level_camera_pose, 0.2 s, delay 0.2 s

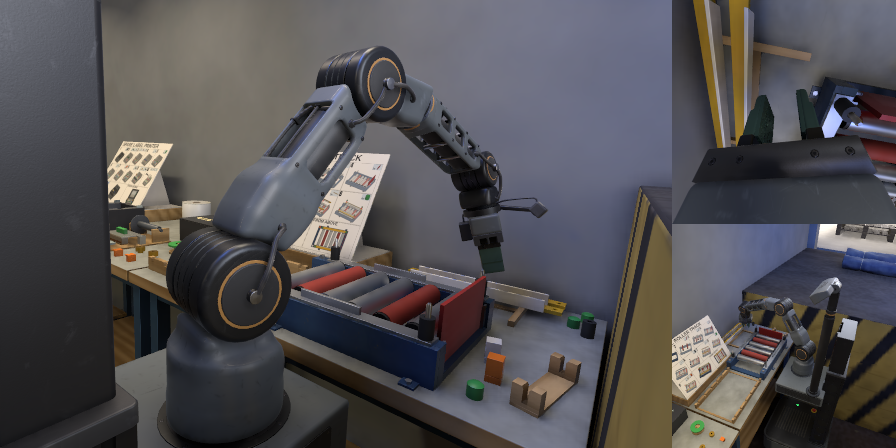R 325 192 763, 28 96 -8, -29 0 -96, 31. Base. Camera 299, 1 17 99, 100 -6 0
R581548441528596492471500404031 B500500500

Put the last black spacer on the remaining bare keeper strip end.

R608553429525594476430500428031
